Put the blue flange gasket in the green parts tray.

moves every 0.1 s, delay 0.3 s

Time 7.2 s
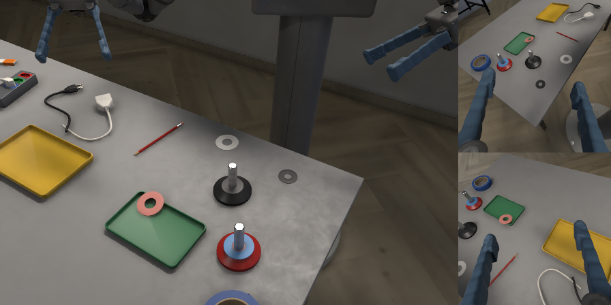C543 R416610442505561421400498492124e437625552 L574603422416552484501530595124e673628471

hold
R507502493501500500500
R517505481503500500500
R529508468505500500500
R537510460506501500500
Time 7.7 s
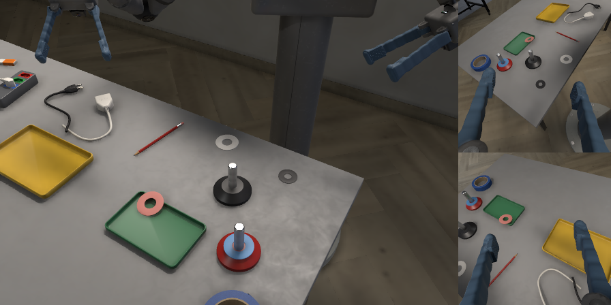C543 R416610442505561421400498492124e437625552 L574603422416552484501530595124e673628471

R543511456506501501500
R545512455506500501500e472485459
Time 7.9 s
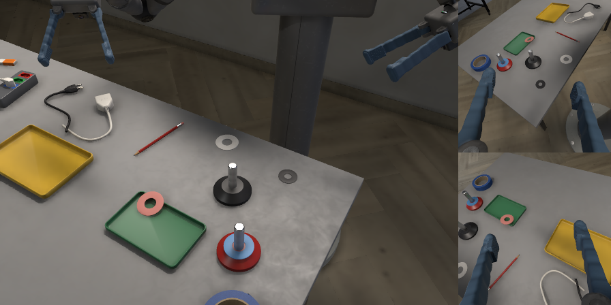C543 R419611439506562422400498491124e436624551 L574603422416552484501530595124e673628471

R547512454507500501500e471482453
R547513454507500500500
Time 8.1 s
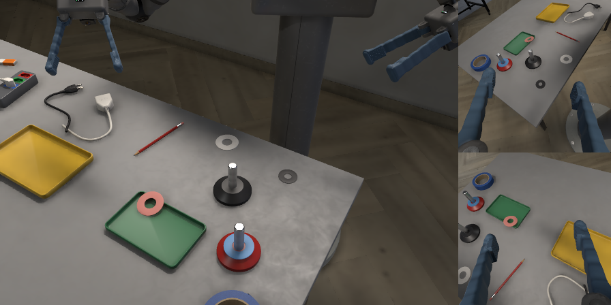C543 R426612431505565424400499492124e432623547 L574603422416552484501530595124e673628471

R547514455507500500500
R547514456507500500491
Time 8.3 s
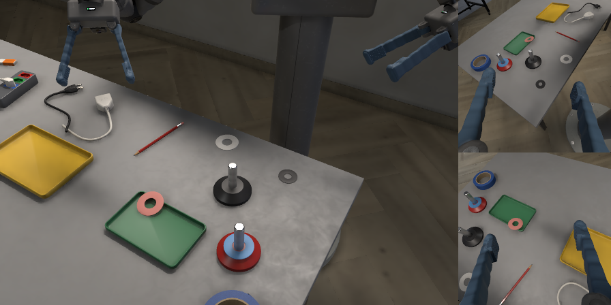C543 R433614424505568427400498492124e427620540 L574603422416552484501530595124e673628471

R547515457507500500500
R547516457506501500482
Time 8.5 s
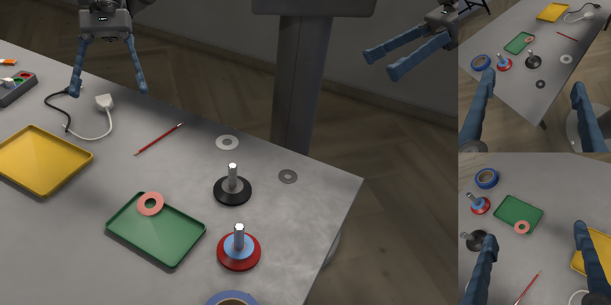C543 R441617416504571430400499492124e422617532 L574603422416552484501530595124e673628471

R547517457506501500500e499483430
R548517457506500500490e506485429
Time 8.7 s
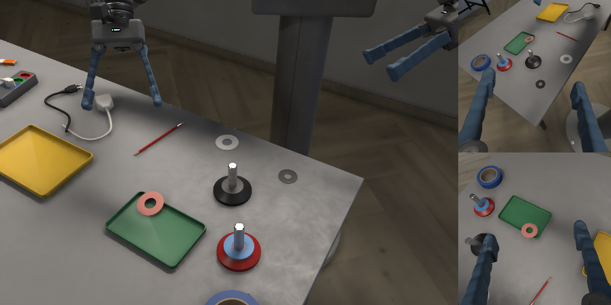C543 R449619408504574433400499492124e417612522 L574603422416552484501530595124e673628471

R548518458507500500500e512486430
R549519459507500500491e518488431
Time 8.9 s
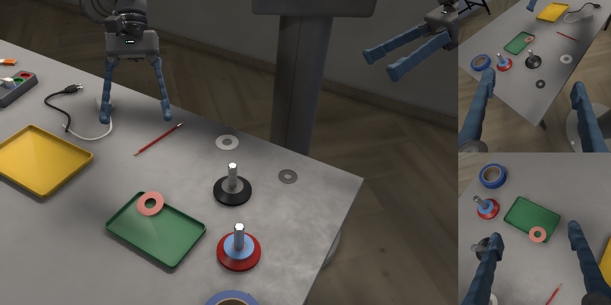C543 R457622401503577436400499493106e415608510 L574603422416552484501530595124e673628471

R549520459507500500500e522488434
R550521459507500500491e526486436
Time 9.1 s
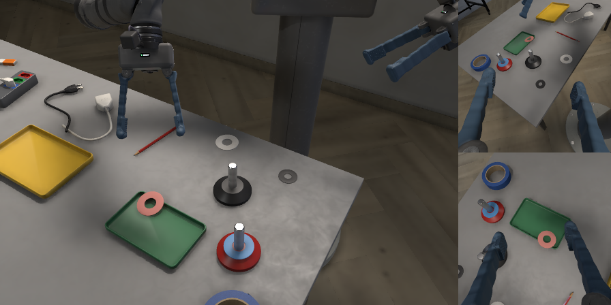C543 R465625394503579439400499493097e415605498 L574603422416552484501530595124e673628471

R549522460507500500500e529484439
R549523461507500500500e532482442
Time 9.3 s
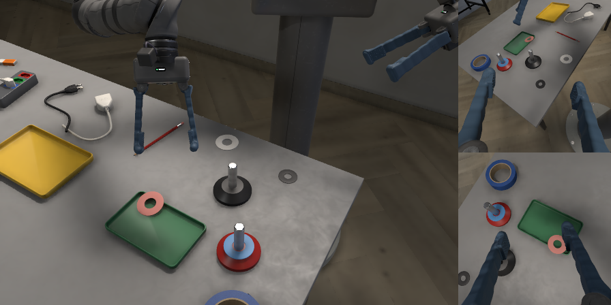C543 R472628387503582443400499494088e418603486 L574603422416552484501530595124e673628471

R549525462507500500500e534481445
R548526463507500500500e537480448
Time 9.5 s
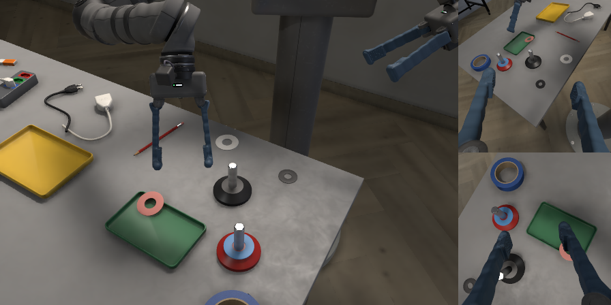C543 R480632380503584446400499494079e422601475 L574603422416552484501530595124e673628471

R544525466506500500500e536480455
R538521471505500500500e533480462
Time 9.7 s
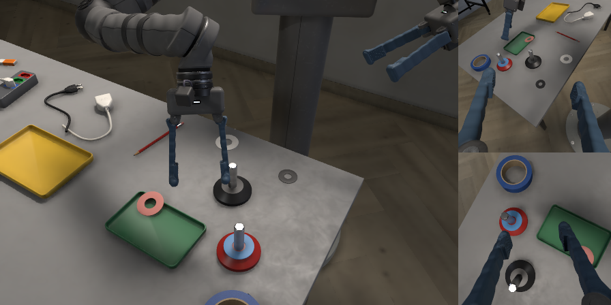C543 R488636373502587450400499494079e427598465 L574603422416552484501530595124e673628471

R527515480e524485474
R515508489e513491486
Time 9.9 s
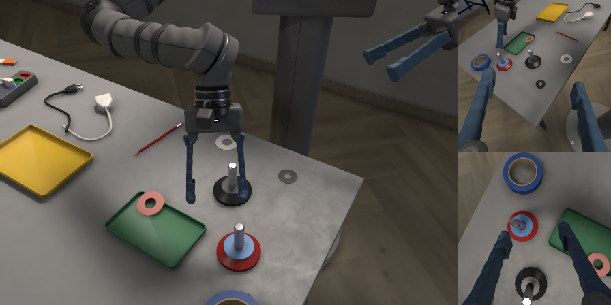C543 R496641367502589454400499495079e433595456 L574603422416552484501530595124e673628471

hold
hold
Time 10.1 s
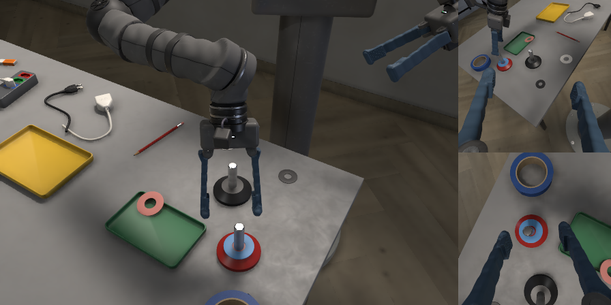C543 R502644362502590457400499495079e439591449 L574603422416552484501530595124e673628471

hold
R501500500
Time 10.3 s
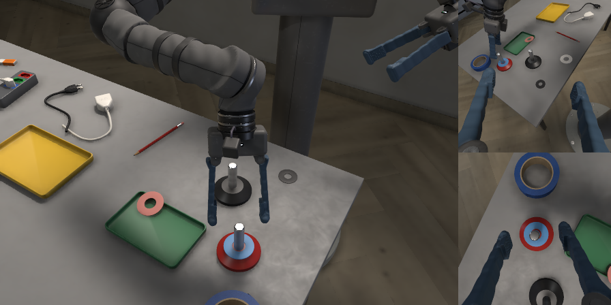C543 R504646360502590457400499495079e442589445 L574603422416552484501530595124e673628471

R501503499
R501516498
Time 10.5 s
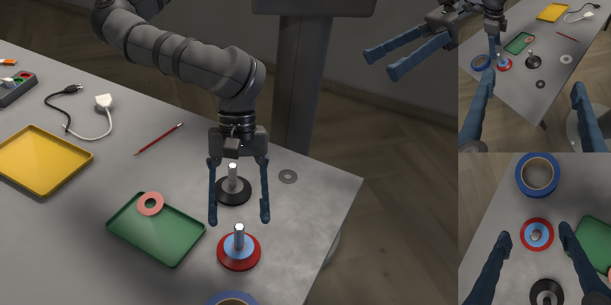C543 R504646360502590457400499495079e442589445 L574603422416552484501530595124e673628471

R502529496501500499500
R502538496
R502540497e506512500
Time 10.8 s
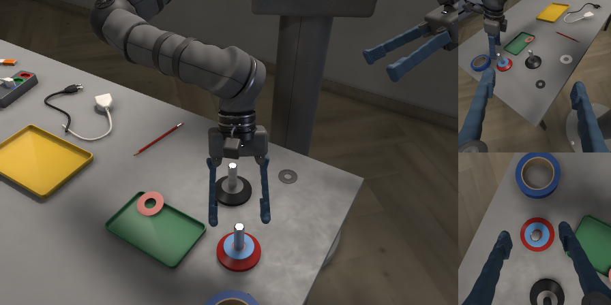C543 R505646360502590457400500494079e442589445 L574603422416552484501530595124e673628471

R500537498e504509501
R500532499
